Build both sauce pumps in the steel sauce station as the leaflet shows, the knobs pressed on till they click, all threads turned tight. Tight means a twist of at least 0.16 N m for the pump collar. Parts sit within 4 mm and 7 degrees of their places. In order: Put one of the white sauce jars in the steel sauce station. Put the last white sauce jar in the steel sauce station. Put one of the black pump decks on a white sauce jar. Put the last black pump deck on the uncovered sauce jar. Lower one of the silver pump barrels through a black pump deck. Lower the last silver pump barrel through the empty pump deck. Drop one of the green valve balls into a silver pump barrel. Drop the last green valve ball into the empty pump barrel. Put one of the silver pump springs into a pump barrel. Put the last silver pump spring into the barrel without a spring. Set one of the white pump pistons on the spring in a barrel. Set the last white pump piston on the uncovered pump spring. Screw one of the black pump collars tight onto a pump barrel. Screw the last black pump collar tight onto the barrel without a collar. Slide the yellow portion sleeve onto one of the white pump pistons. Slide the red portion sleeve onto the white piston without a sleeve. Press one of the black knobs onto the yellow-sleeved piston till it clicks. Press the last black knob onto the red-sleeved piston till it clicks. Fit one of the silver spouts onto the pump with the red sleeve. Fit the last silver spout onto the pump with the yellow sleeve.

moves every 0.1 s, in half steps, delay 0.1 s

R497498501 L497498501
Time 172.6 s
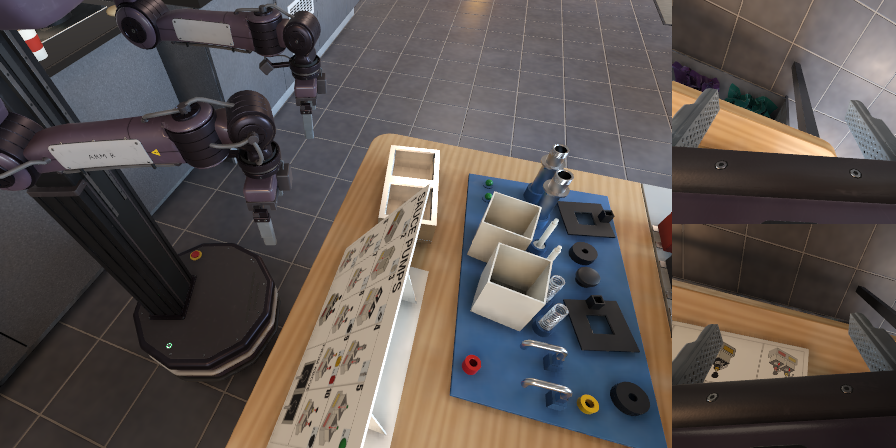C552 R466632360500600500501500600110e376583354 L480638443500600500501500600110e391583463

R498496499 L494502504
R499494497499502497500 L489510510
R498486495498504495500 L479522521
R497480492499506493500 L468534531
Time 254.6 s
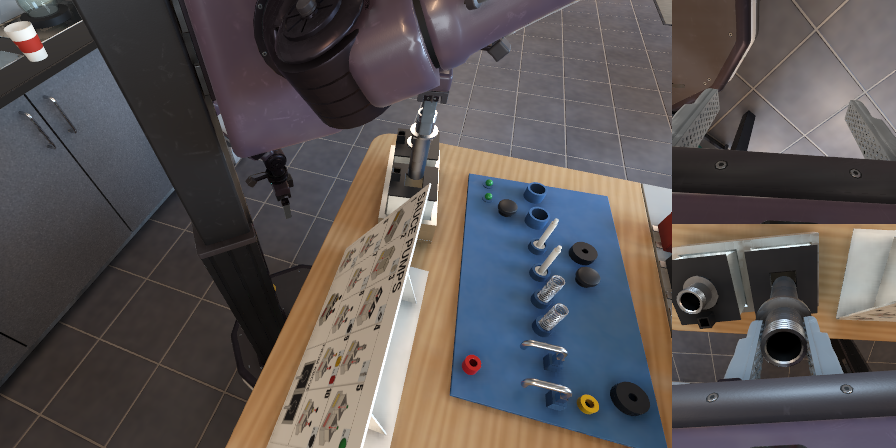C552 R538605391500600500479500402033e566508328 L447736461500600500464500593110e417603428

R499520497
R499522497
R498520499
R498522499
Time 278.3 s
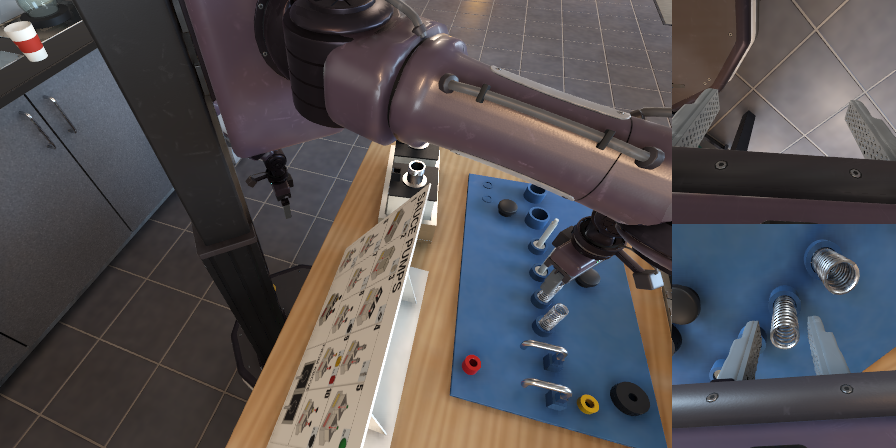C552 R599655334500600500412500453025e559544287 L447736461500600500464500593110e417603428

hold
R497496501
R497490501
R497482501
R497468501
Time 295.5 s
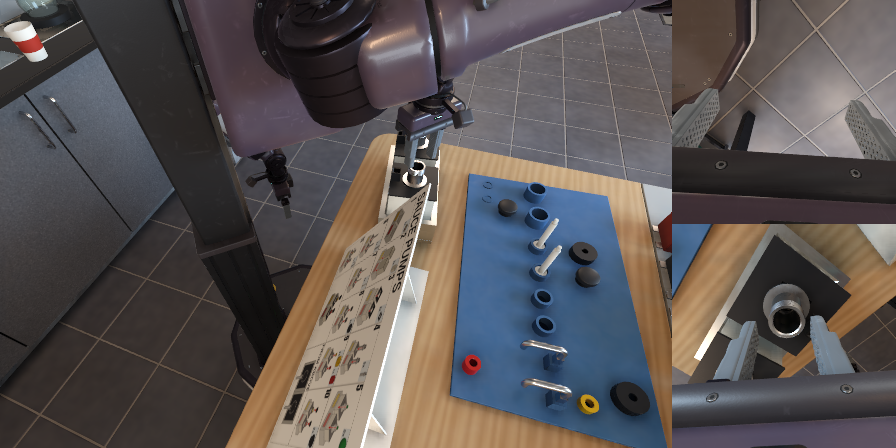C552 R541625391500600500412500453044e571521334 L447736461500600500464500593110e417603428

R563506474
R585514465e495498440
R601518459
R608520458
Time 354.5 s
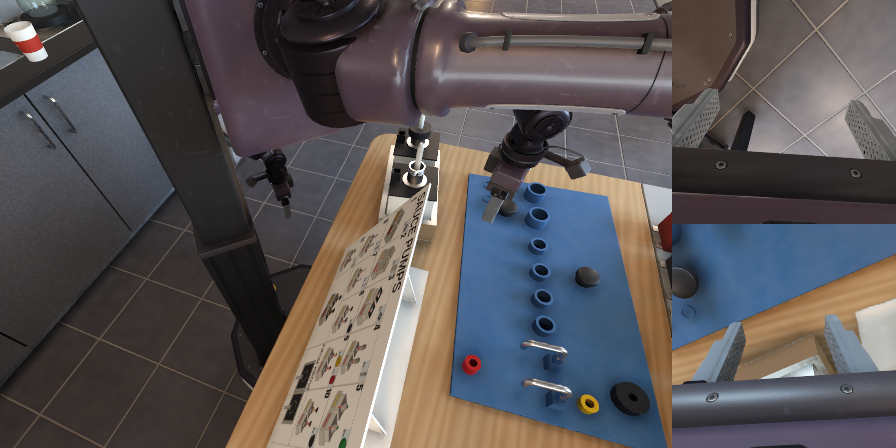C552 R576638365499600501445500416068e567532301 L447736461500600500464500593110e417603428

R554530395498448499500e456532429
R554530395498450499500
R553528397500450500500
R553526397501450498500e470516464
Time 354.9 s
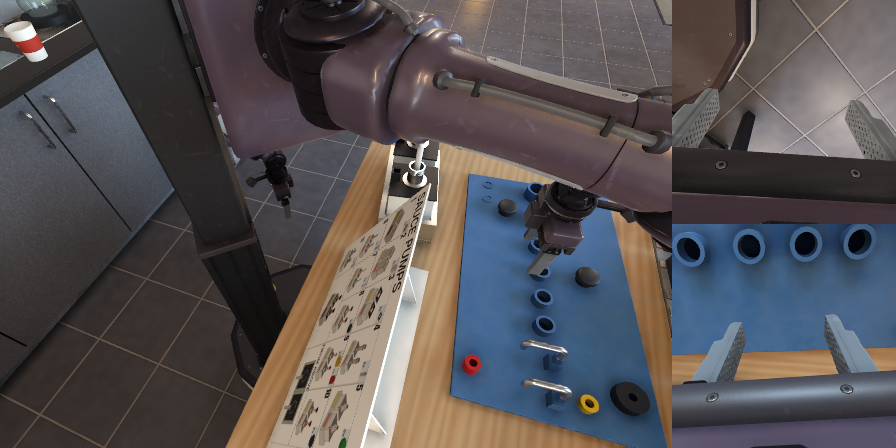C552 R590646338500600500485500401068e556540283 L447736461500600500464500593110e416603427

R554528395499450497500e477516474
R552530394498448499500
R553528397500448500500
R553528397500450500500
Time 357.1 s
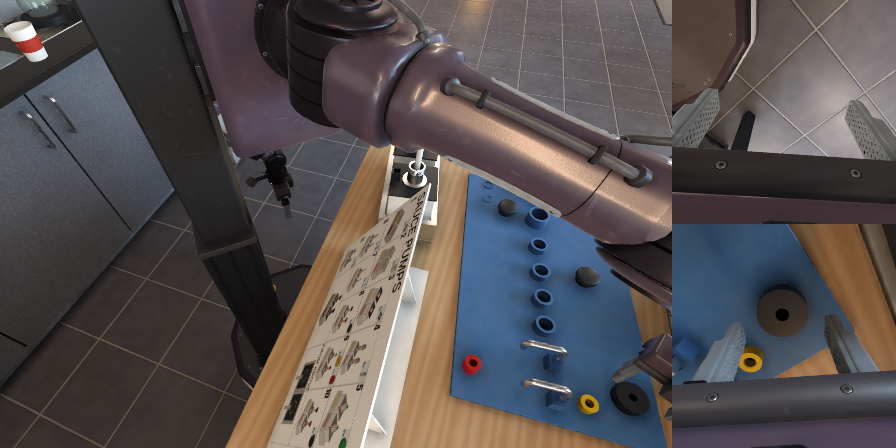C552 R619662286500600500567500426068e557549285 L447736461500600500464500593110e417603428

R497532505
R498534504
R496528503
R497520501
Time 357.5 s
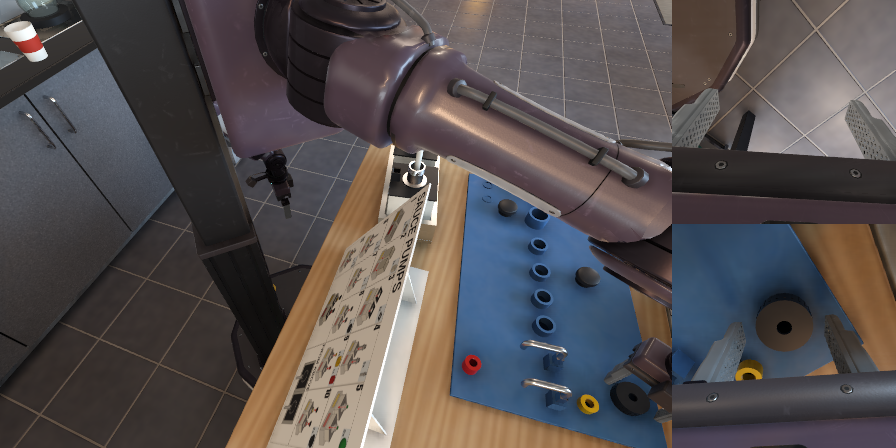C552 R619669287500600500567500426068e559553289 L447736461500600500464500593110e417603428

hold
hold
R497498501
hold
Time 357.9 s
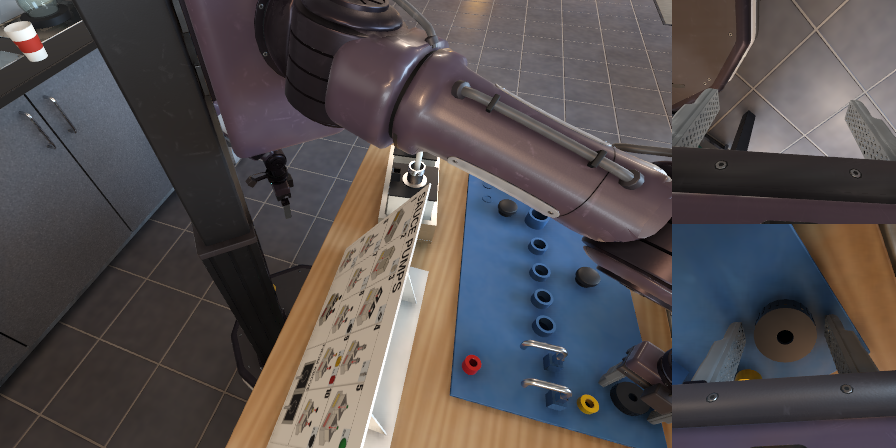C552 R619671287500600500567500426068e559554289 L447736461500600500464500593110e417603428

R497498501500500500460
R497496501500500500460
R497496501500500500460
R497498501500500500460
R497498501500500500460
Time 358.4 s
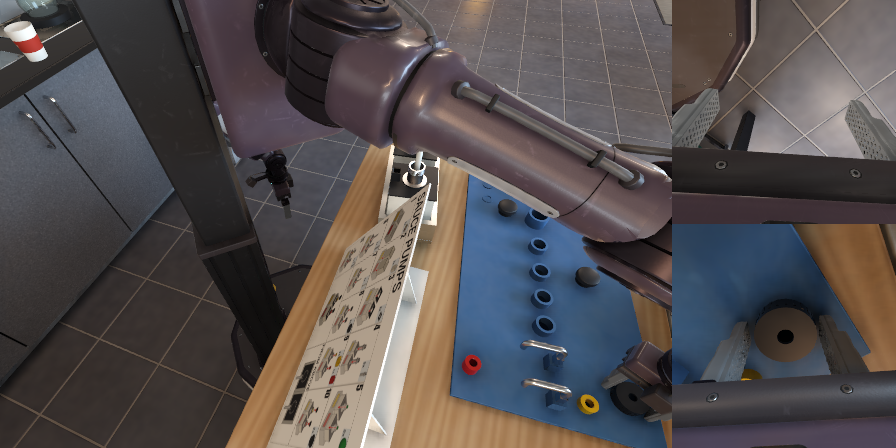C552 R619671287500600500567500426052e559554289 L447736461500600500464500593110e417603428

R497498501500500500490
R497496501500500500490
R497492501500500500490
R497482501
R497466501500498500500
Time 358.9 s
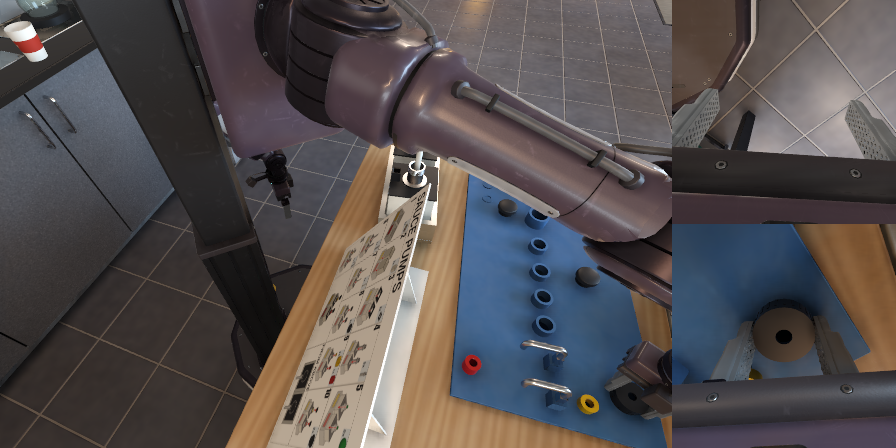C552 R619670287500600500567500426049e559553288 L447736461500600500464500593110e417603428

R496450505
R485438517498490499500
R476428533500482500500
R459424554500470500500
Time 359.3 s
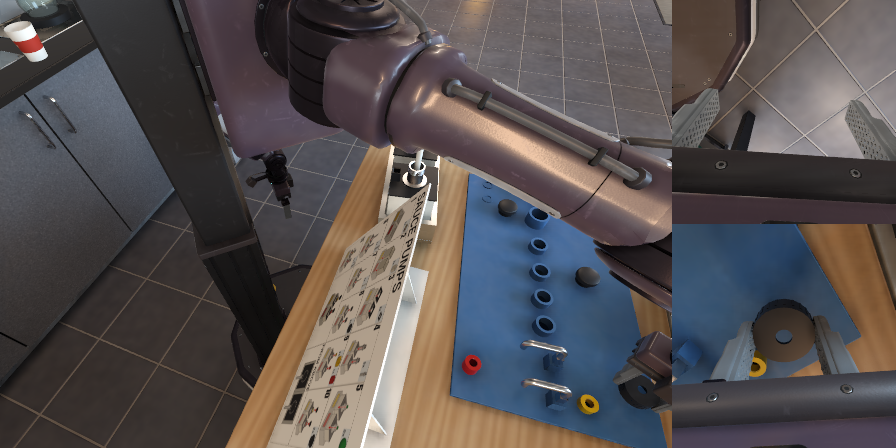C552 R617659289501600500571500430049e554545281 L447736461500600500464500593110e417603428

R444424571499460502500
R433424586499452502500
R430424593499448502500
R426424596499446502500
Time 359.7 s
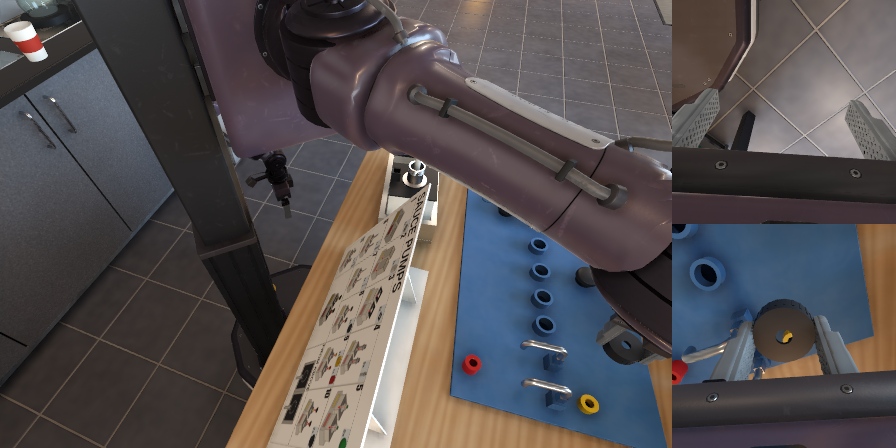C552 R605643305501600500590499455049e545540273 L447736461500600500464500593110e417603428

R425424598501446503500
R425426598501446503500e498484499
R426426596499446502500e510476507
R427426598499446502500e523472517
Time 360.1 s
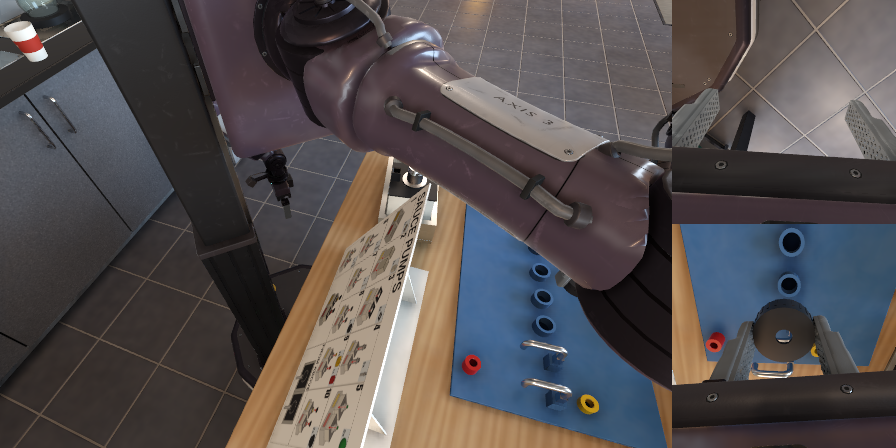C552 R589626326501600500600499495049e544537272 L447736461500600500464500593110e417603428

R427430598501444503500e531462528
R425442598501446503500e539450540
R424454597499446502500e546442553
R424472597499446502500e552444569
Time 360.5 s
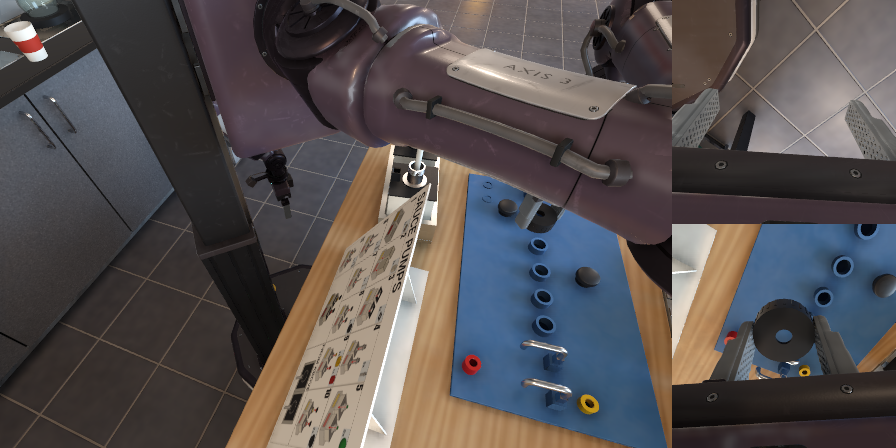C552 R573612346501600500593499536049e552527281 L447736461500600500464500593110e417603428

R425486599501446503500e551436584
R425494598501446503500e549440598
R425498598501446503500e546456608
R425500598501446503500
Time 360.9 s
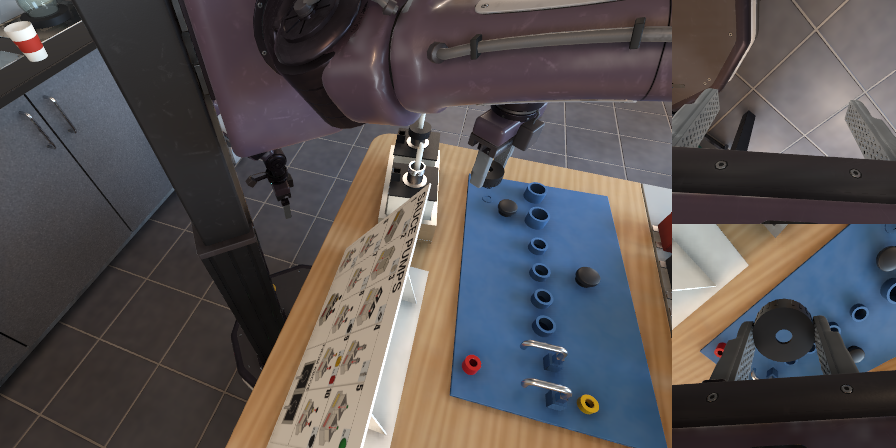C552 R559609364501600500575500567049e560517295 L447736461500600500464500593110e417603428

R427500594502446501500
R434500584502452501500
R445500569501462503500
R463500547501474503500
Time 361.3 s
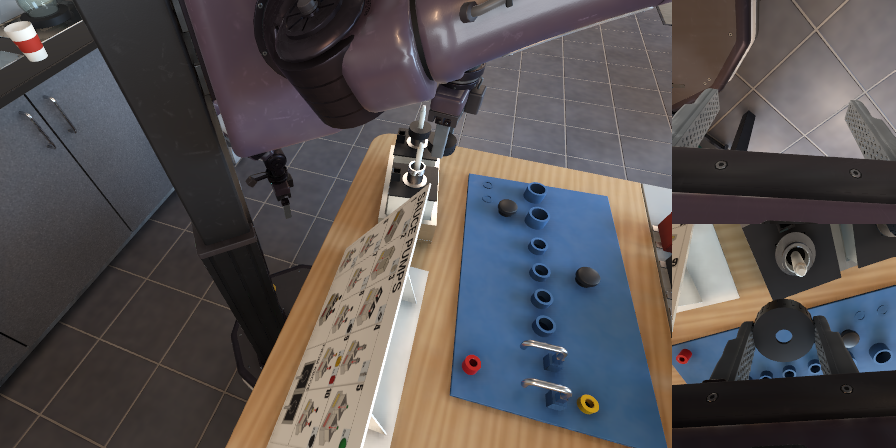C552 R544609384501600500543500590049e567511321 L447736461500600500464500593110e417603428

R476500527500484500500
R489500510
hold
R497500496502500501500
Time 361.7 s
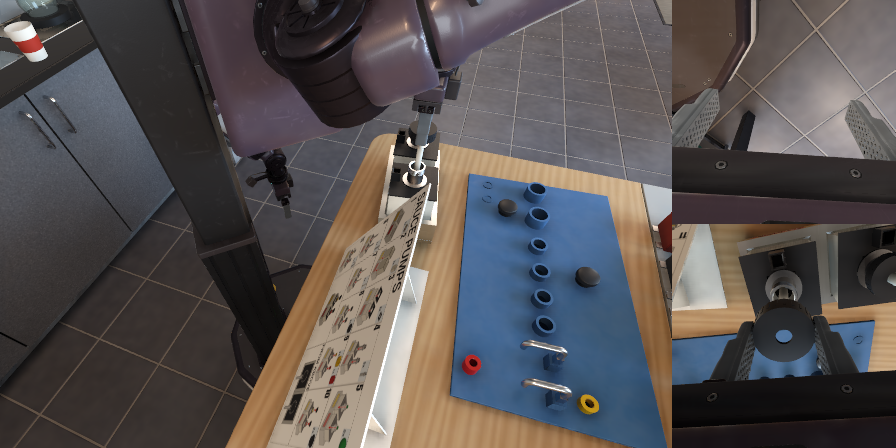C552 R538610391500600499530500595049e568510331 L447736461500600500464500593110e417603428

hold
R498498499
R498500499
R499510497
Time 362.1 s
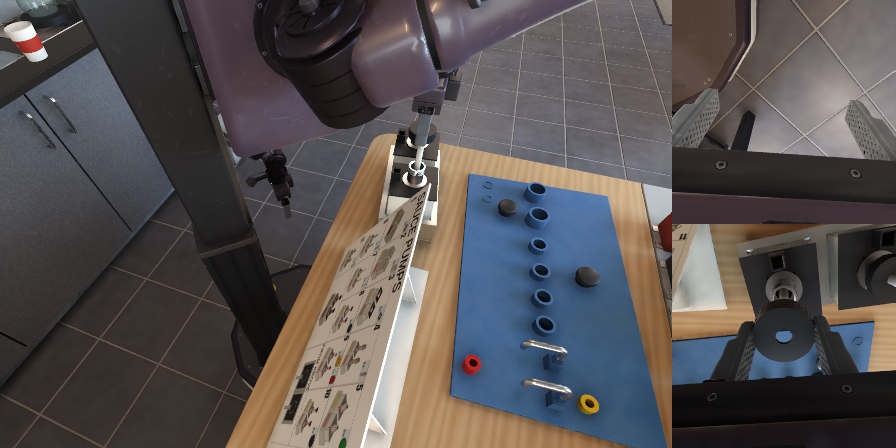C552 R538610391500600500530500595049e568511330 L447736461500600500464500593110e417603428

R500520496e501502507
R501522498e502504510
R498520499e505512509
R497524496
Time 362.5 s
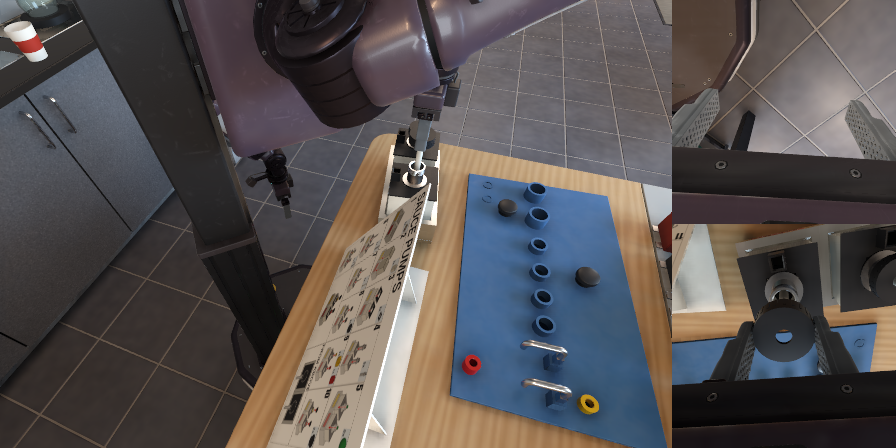C552 R538613391500600500530500595049e568512332 L447736461500600500464500593110e417603428

R499530497
R498540499
R498546499
R498542499
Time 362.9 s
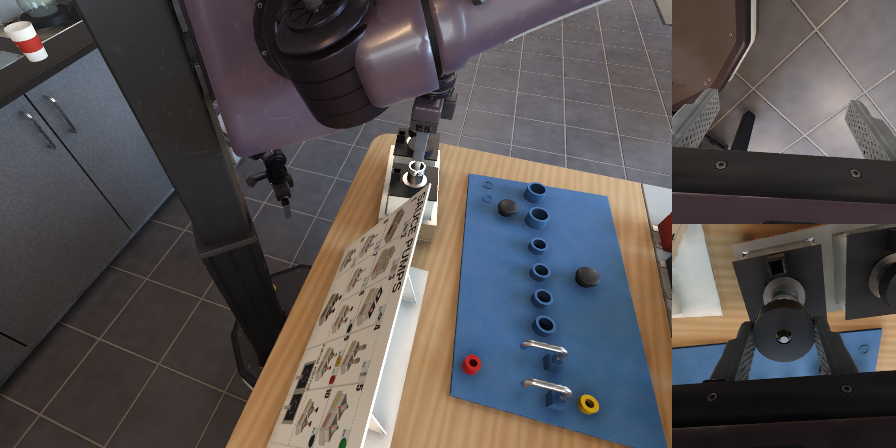C552 R538622391500600500530500595049e570518335 L447736461500600500464500593110e417603428

R499536497
R499526497
R498518499
hold
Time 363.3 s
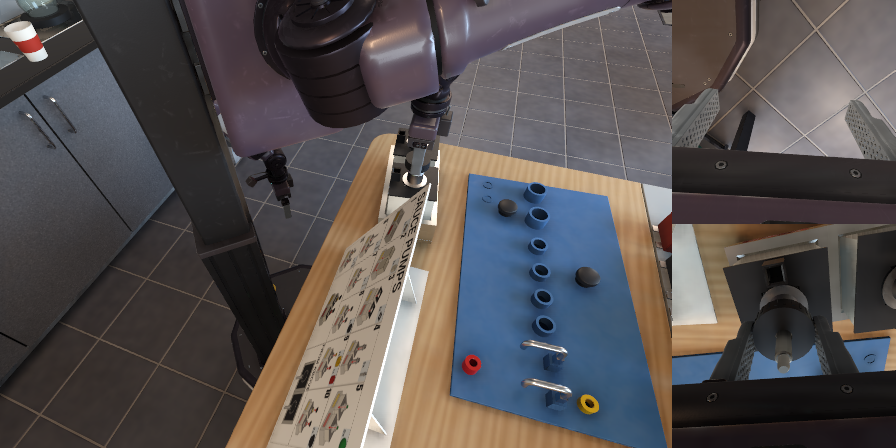C552 R538629391500600500530500595049e571521337 L447736461500600500464500593110e417603428

R498502499
hold
R499498497
hold
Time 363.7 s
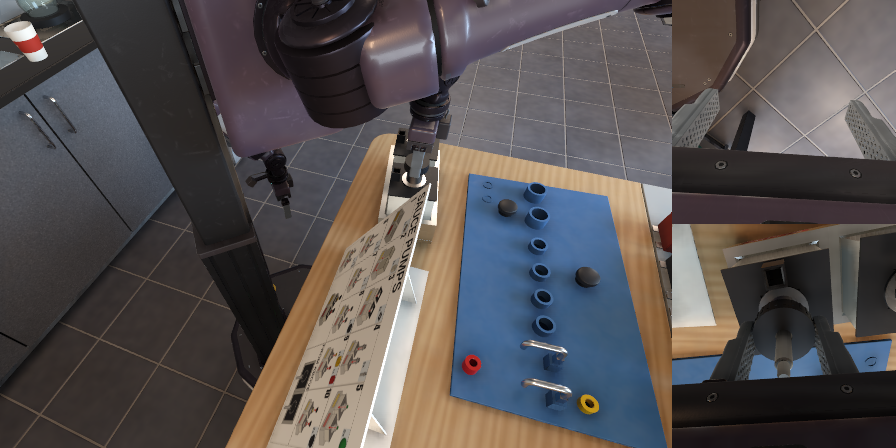C552 R538630391500600500530500595049e572522337 L447736461500600500464500593110e417603428

R499498497500506500500
R499498497498532499500
R498498499498562499500
R498500499500590500500e504516495
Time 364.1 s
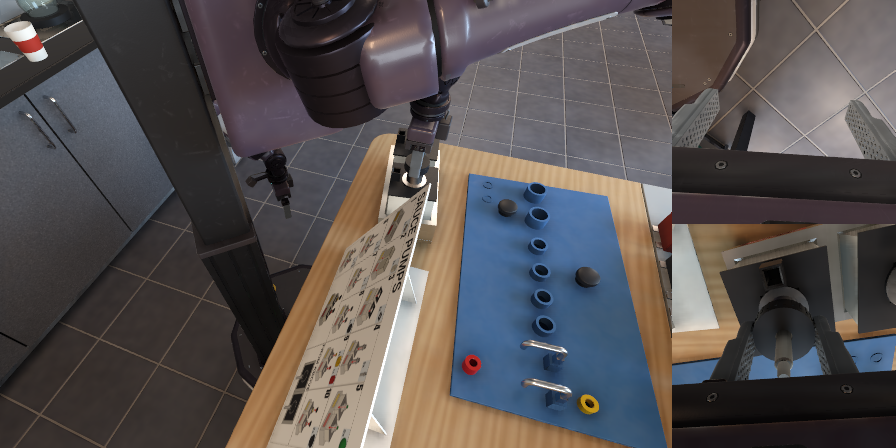C552 R538630391500600499546500589049e572524337 L447736461500600500464500593110e417603428

R498500499501608498500
R499500497501616498500
R500500500500616500500
R500500500500616500500e504518491
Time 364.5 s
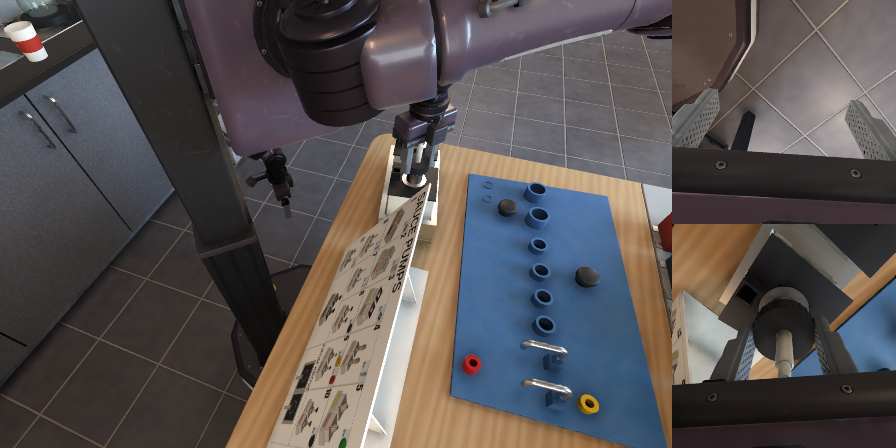C552 R538630391500600500596500527049e573529335 L447736461500600500464500593110e417603428

R500500500501616498500
R500500500501618498500
R501500498501618498500e503514493
R501500498501616498500e499492502
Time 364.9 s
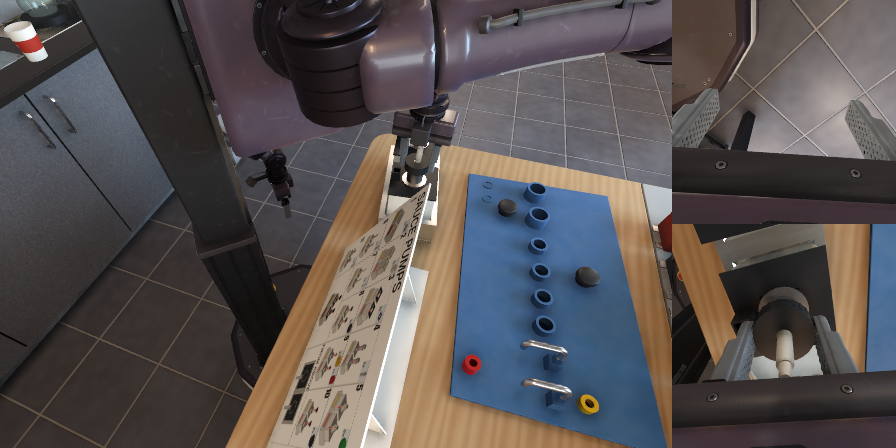C552 R538630391500600500588500452049e574532334 L447736461500600500464500593110e417603428

R501500498500616500500
R501498498500616500500e501508494
R499500497501616498500e499496502
R499500497501616498500e498490508
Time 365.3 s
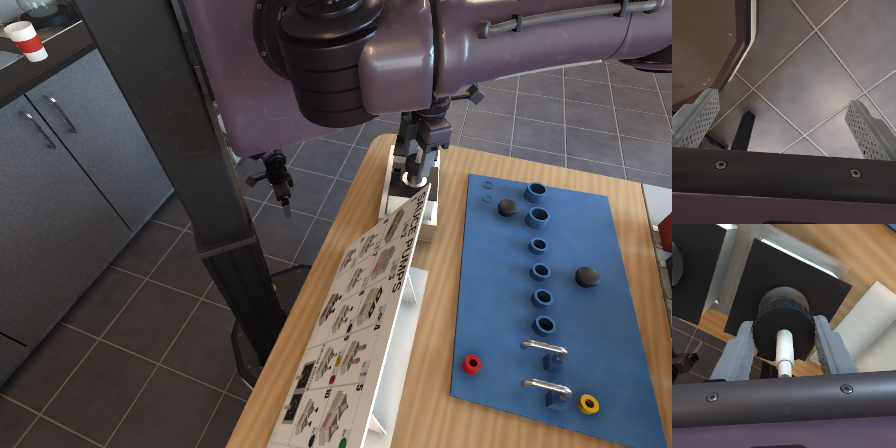C552 R538630391499600500508500400049e574532334 L447736461500600500464500593110e417603428

R499500497500618500500
R501500498500618500500e499500502
R499500497500616500500e497490505
R499498497500616500500
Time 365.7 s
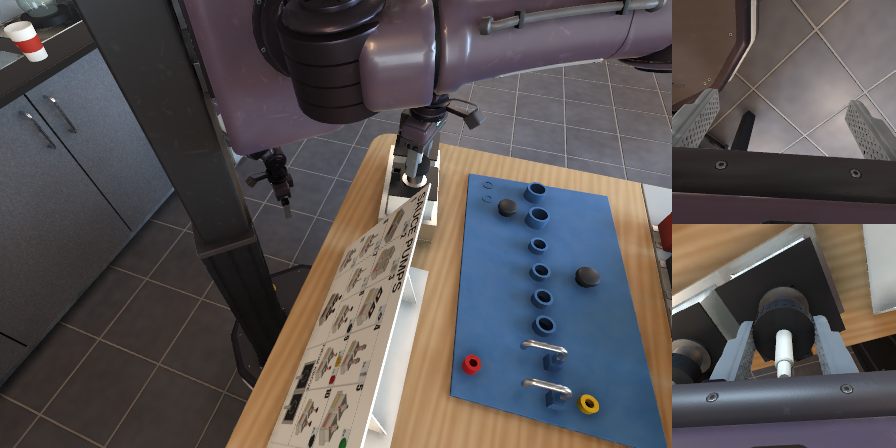C552 R538630391500600500428500431049e574532334 L447736461500600500464500593110e417603428

R499498497500616500500e500508500
R499500497500618500500e498492504
R499500497500614500500
R499498497498594499500e501506503
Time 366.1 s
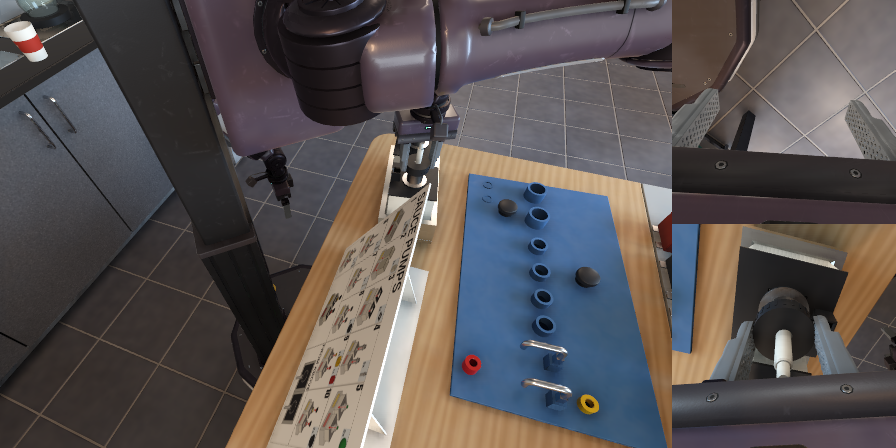C552 R538630391500600500401500512049e574533334 L447736461500600500464500593110e416603427

R499498497500570500500
R499500497501540498500
R499498497
hold
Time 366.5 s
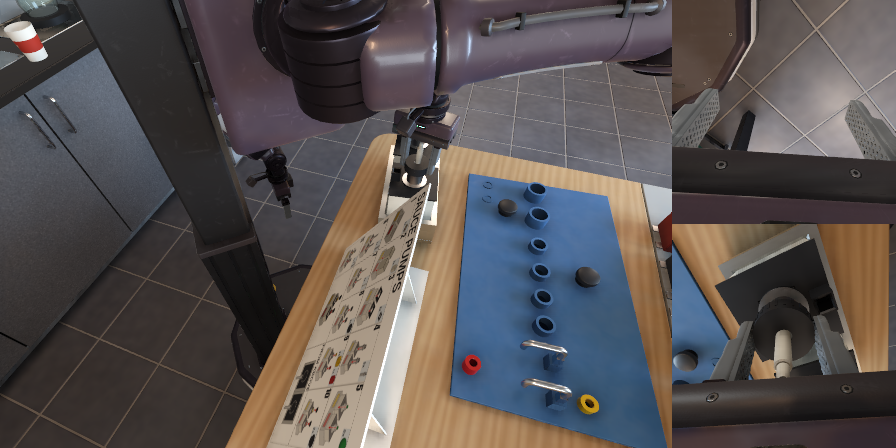C552 R538631391500600500416500554049e574534334 L447736461500600500464500593110e418603428

hold
R498498499500500500511
hold
hold
hold
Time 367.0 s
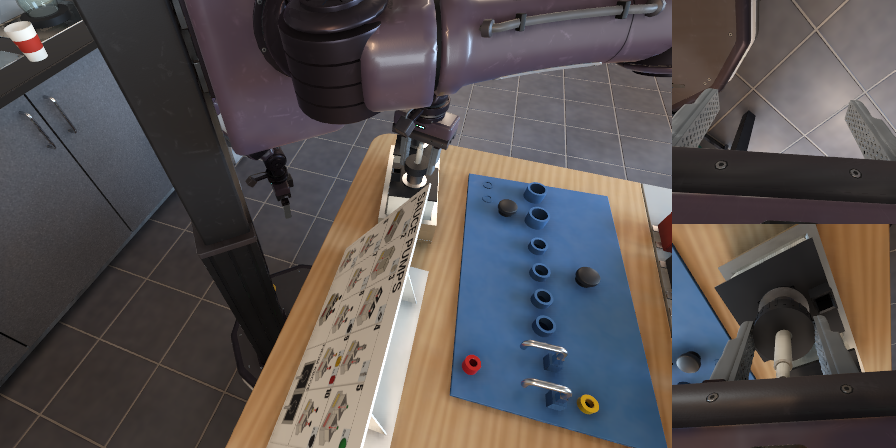C552 R538630391500600500416500554060e574534334 L447736461500600500464500593110e417603428

hold
hold
R499500497500492500500
R498500499500468500500
R496500498500438500500
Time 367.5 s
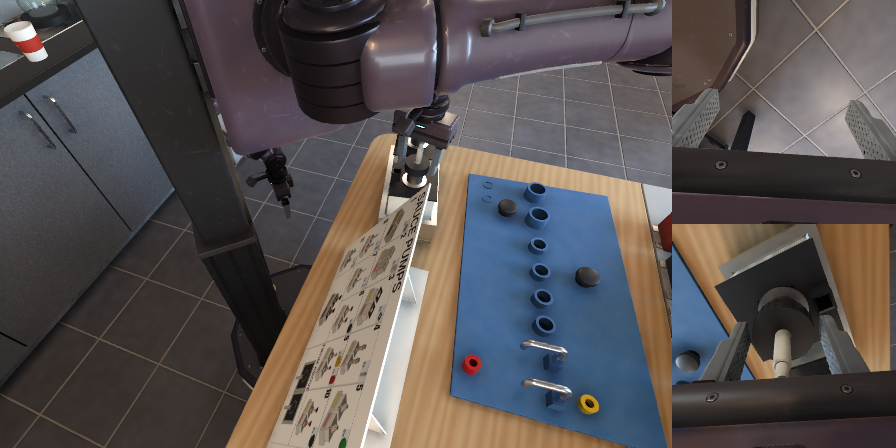C552 R538630391500600500413500549060e574534334 L447736461500600500464500593110e417603428

R496498498500410500500e497480507
R496498498500392500500
R498498499500386500500
R499498497500384500500e496476509
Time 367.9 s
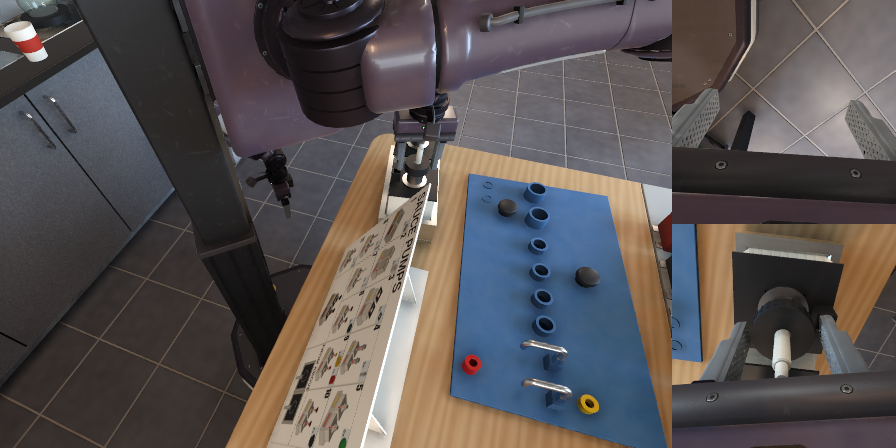C552 R538630391500600500400500491060e573531335 L447736461500600500464500593110e417603428

R499500497500384500500
R498500499500384500500e495474511
R498500499500384500500
R499498497500384500500
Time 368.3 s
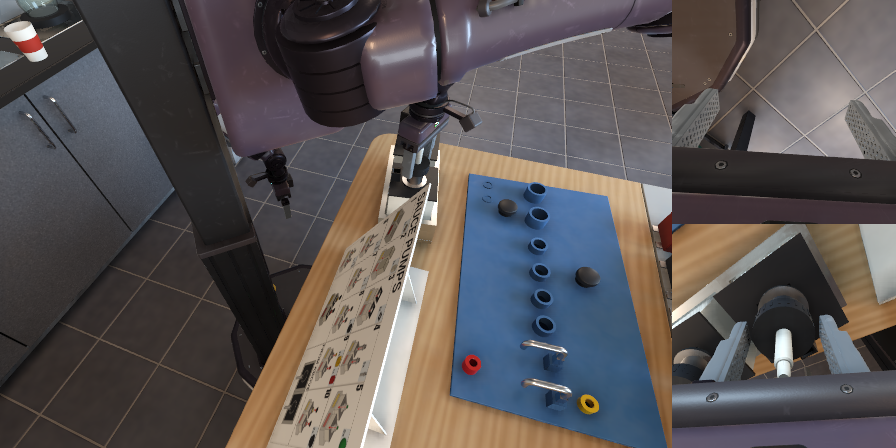C552 R538631391500600500453500412060e572524338 L447736461500600500464500593110e417603428

R499498497500382500500e494474508
R499500497502382501500
R498500499502384501500e490474511
R498498499500384500500
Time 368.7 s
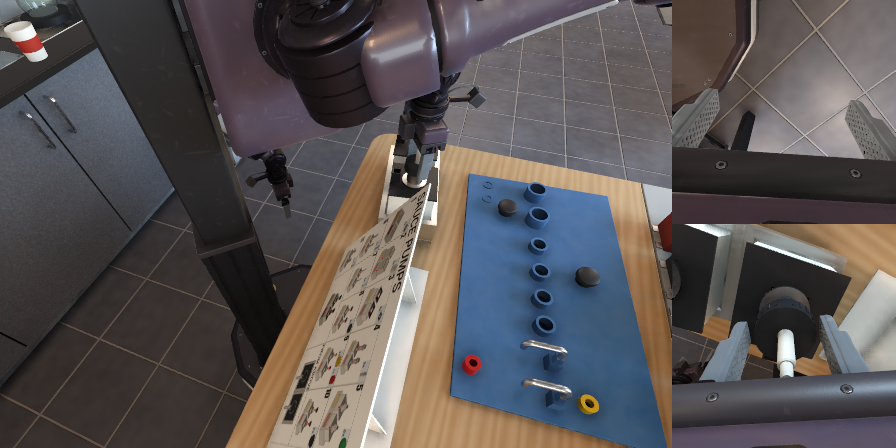C552 R538631391500600500539500408060e570519340 L447736461500600500464500593110e417603428

R498498499500384500500
R499498497500384500500e490474513
R499500497500384500500
R499500497502384501500
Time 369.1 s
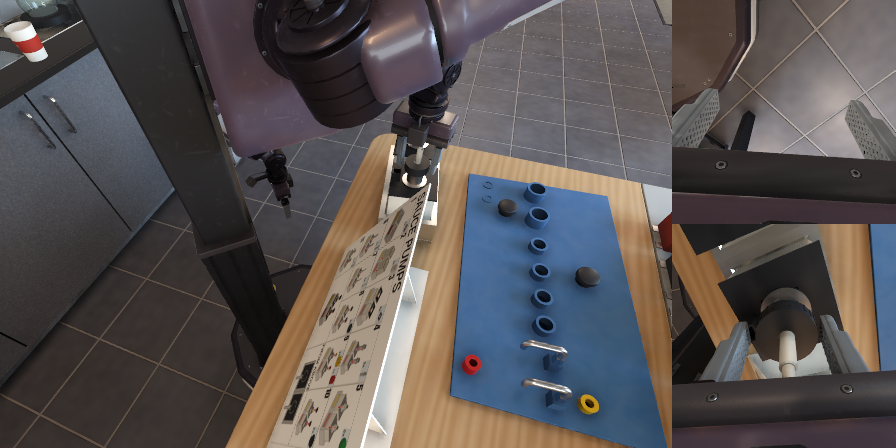C552 R538630391500600499596500472060e568513343 L447736461500600500464500593110e417603428

R499498497502384501500e484474515
R498498499500384500500
R498498499500384500500
R498500499500388500500
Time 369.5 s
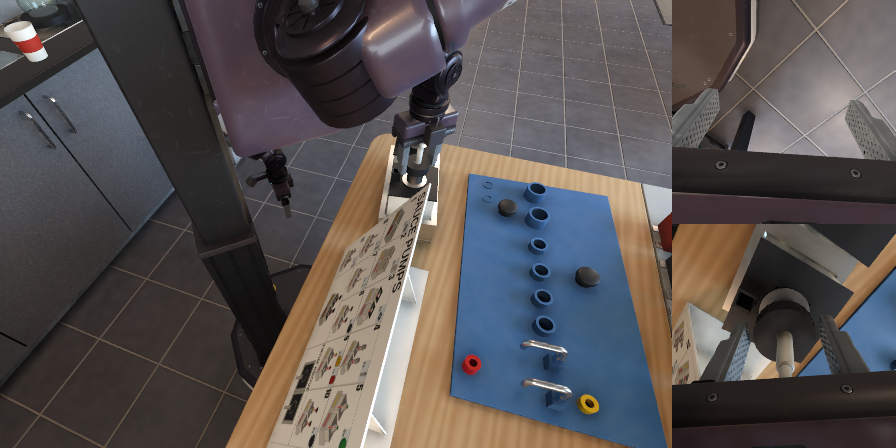C552 R538630391500600500583500556060e565508347 L447736461500600500464500593110e417603428

R499500497500406500500e486480516
R499498497500430500500
R499498497500462500500
R499500497502488501500
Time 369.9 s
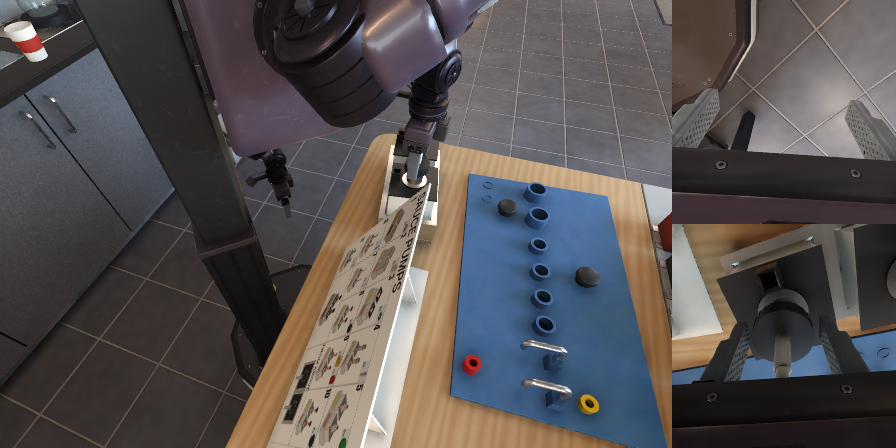C552 R538630391500600499536500593060e563505349 L447736461500600500464500593110e417603428

R499500497
R499498497500500500500
hold
R498500499500500500482
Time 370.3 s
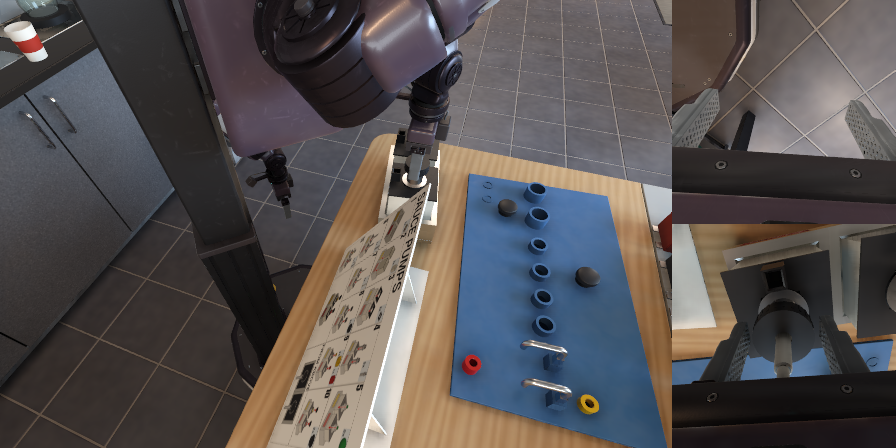C552 R538630391500600500531500595060e562504349 L447736461500600500464500593110e417603428

hold
hold
hold
hold
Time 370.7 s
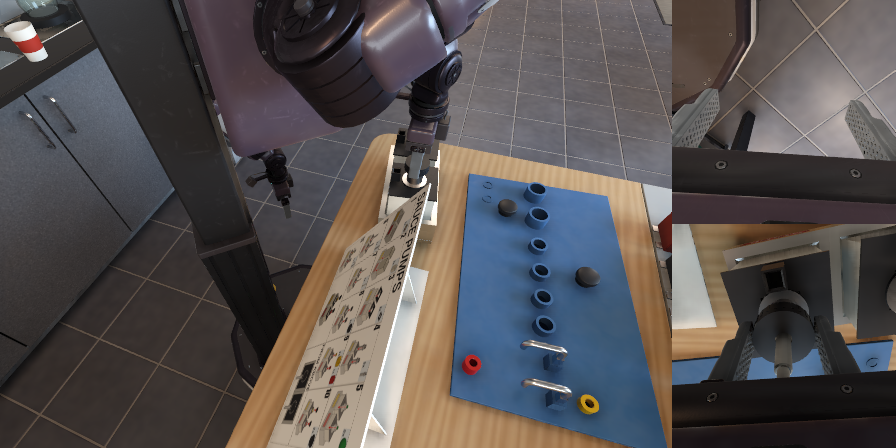C552 R538630391500600500531500595049e563504349 L447736461500600500464500593110e417603428

R499498497
R499498497500506500491
R499498497500532500500
R499498497500562500500
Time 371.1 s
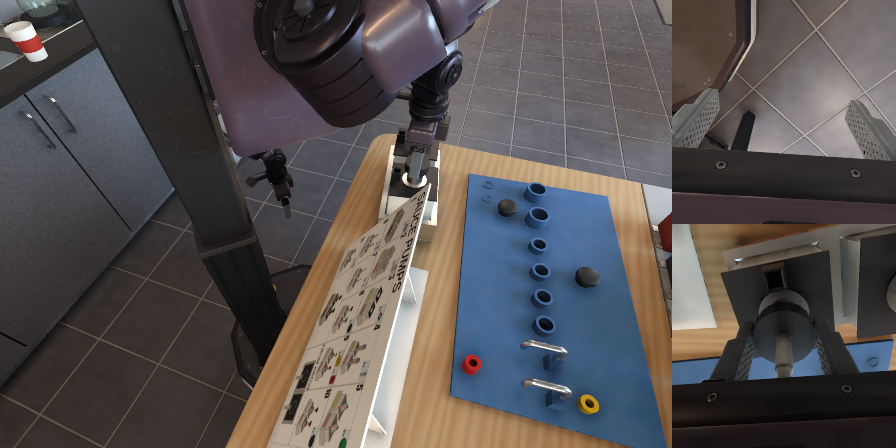C552 R538631391500600500532500595049e563505348 L447736461500600500464500593110e417603428

R499498497500588500500e509516491
R499498497500606500500
R499500497498612499500
R499500497498614499500
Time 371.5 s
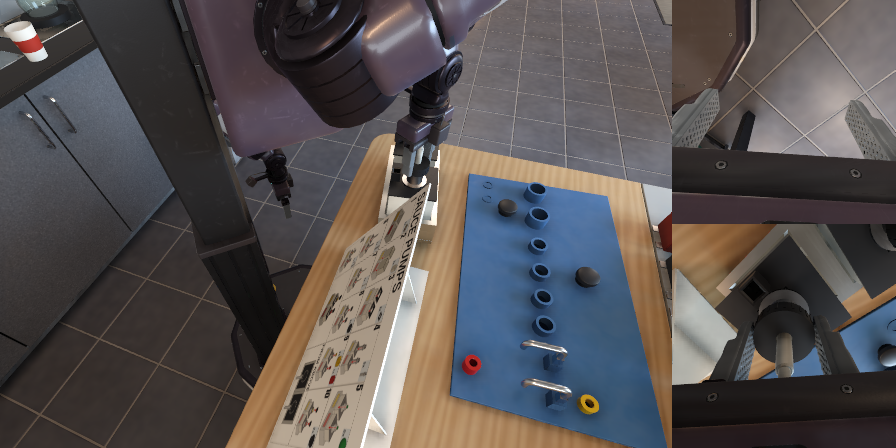C552 R538631391500600500582500558049e565508346 L447736461500600500464500593110e417603428

R497498496500614500500e511522485
R497498496500614500500
R497498496500614500500
R496500498500614500500
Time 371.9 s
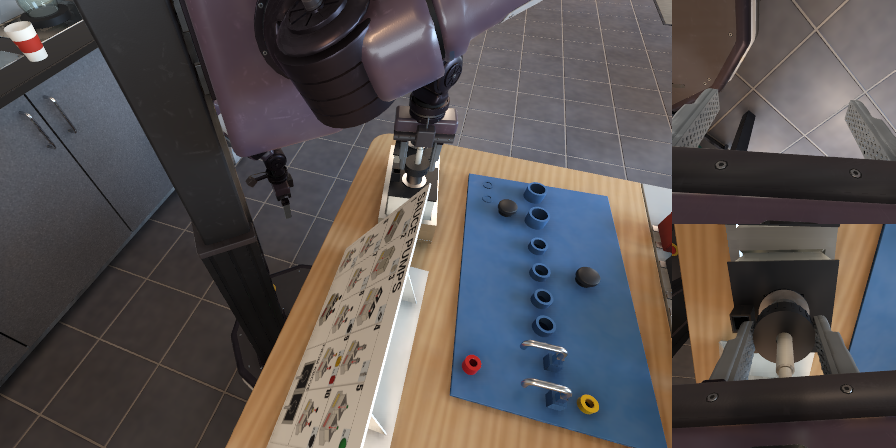C552 R538631391500600500594500465049e569516342 L447736461500600500464500593110e417603428

R498500499500614500500e509522491
R498498499500614500500
R496498498500614500500
R496498498500614500500e508524488
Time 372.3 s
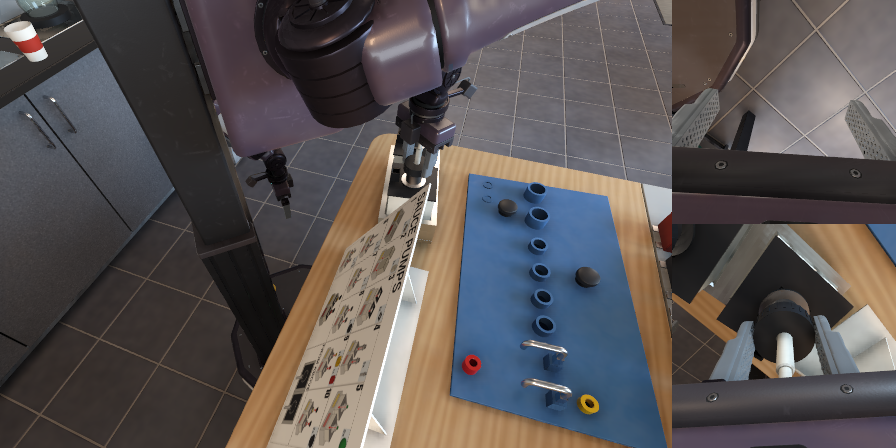C552 R538631391500600500534500406049e571521339 L447736461500600500464500593110e417603428

R498500499500614500500
R498500499502614501500
R498498499502614501500e503520488
R498498499500614500500
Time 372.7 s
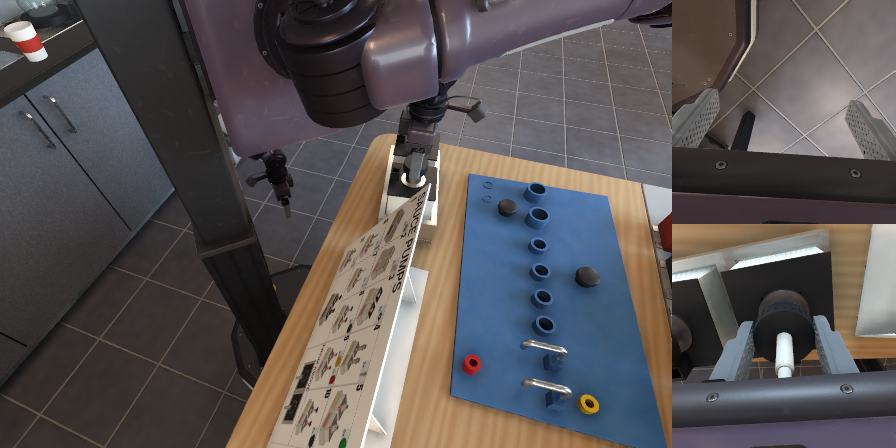C552 R538631391500600500450500413049e572526337 L447736461500600500464500593110e417603428

R498498499500614500500
R498498499500614500500e504522491
R498498499500614500500
R498498499500610500500
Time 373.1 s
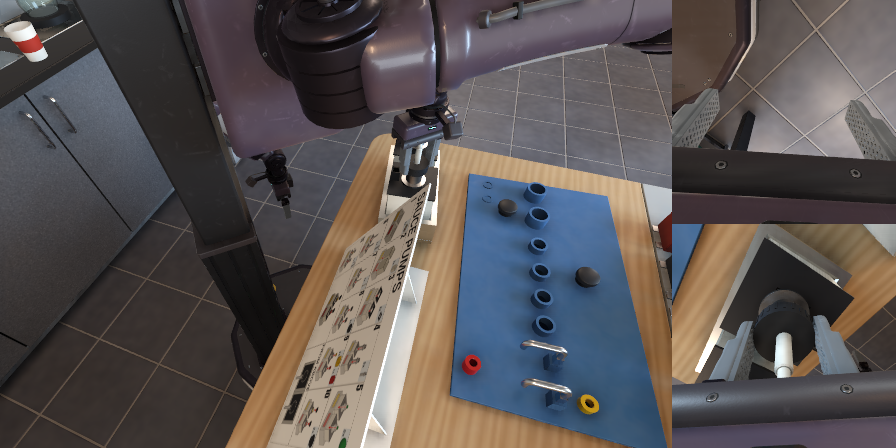C552 R538631391500600499402500482049e573531335 L447736461500600500464500593110e417603428

R498498499501592498500e503514495
R498498499501570498500
R498498499500538500500
R498498499502512501500
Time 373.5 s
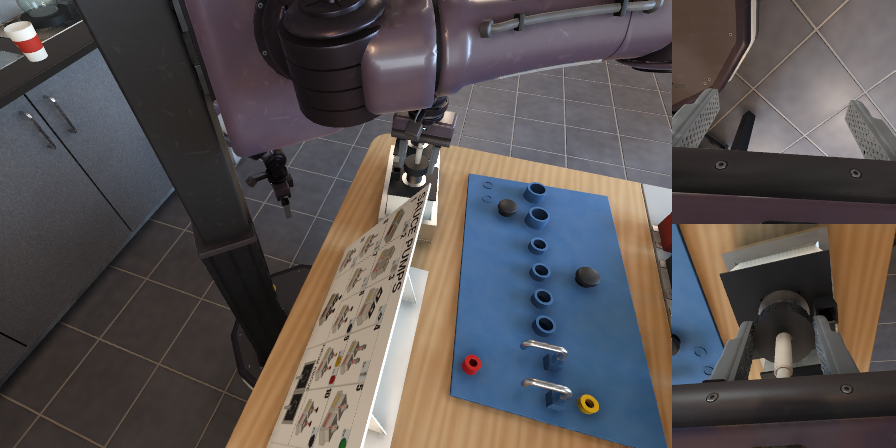C552 R538631391500600499410501543049e574534334 L447736461500600500464500593110e417603428

hold
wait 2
R498498499
R499498497
hold
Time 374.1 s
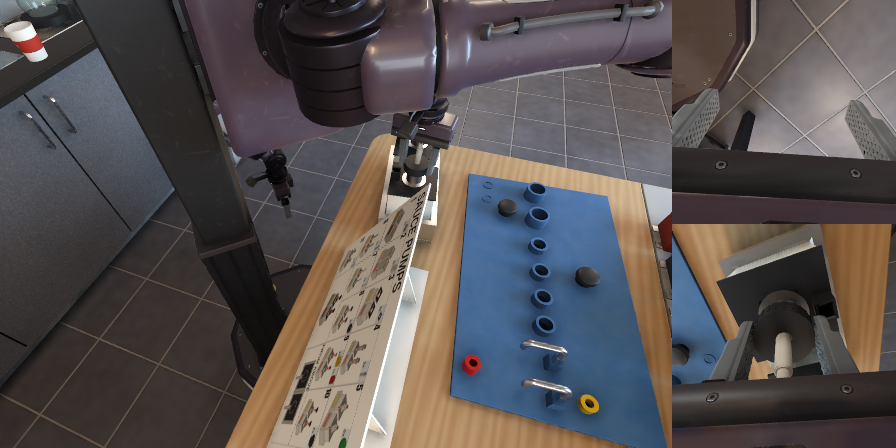C552 R538631391500600500410500544049e574534334 L447736461500600500464500593110e417603428

hold
R499498497500500500511
hold
hold
hold
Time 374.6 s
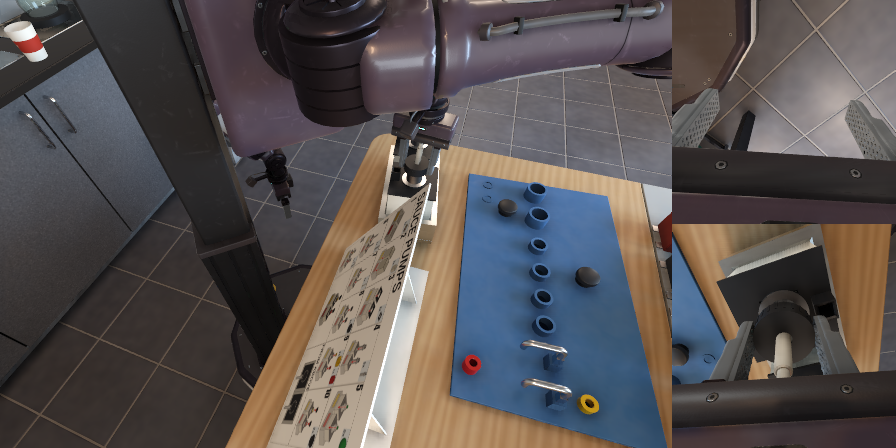C552 R538631391500600500410500544049e574534333 L447736461500600500464500593110e417603428

hold
hold
R498498499500494500500
R498498499498468499500
